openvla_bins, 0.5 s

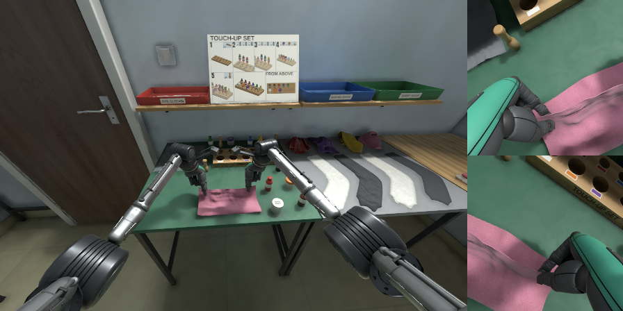R 62 141 667, -12 98 17, -11 -18 98, 0, tips 13 43 125, 16 53 126, 6 45 63, -10 43 56, -22 41 51. L -119 150 652, 23 95 20, 10 18 -98, 0, tips 15 -39 125, 16 -54 126, 6 -45 63, -10 -43 56, -22 -42 51. Base. Head 0 28. Camera 1298, 0 -81 -59

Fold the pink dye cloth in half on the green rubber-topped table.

126 135 148 113 129 126 0 128 128 128 128 128 128 128 128 128 128 128 128 128 128 128 127 134 147 113 128 127 0 128 128 128 128 128 128 128 128 128 128 128 128 128 128 128 128 128 128 128 128
